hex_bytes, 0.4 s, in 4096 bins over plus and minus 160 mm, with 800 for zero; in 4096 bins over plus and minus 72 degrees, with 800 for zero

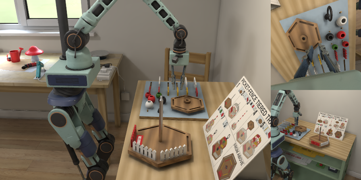R 212 580 1339, 0 100 1, -99 0 12, 24. Base. Camera 701, -1 41 91, 100 2 0

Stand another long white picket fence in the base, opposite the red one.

3BD5F78227F88057F3D2E800800800
